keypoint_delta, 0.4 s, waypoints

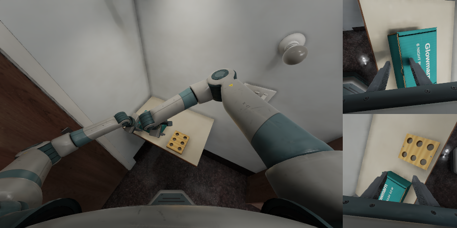R -44 641 415, 23 88 42, -22 46 -86, 72. L -223 748 499, 22 89 40, 43 -46 78, 54. Base. Head 0 50. Camera 827, 0 77 64, 100 0 0

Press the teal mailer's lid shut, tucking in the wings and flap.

R500502504500500499500500499 L500502504498503495502498502 B500500500
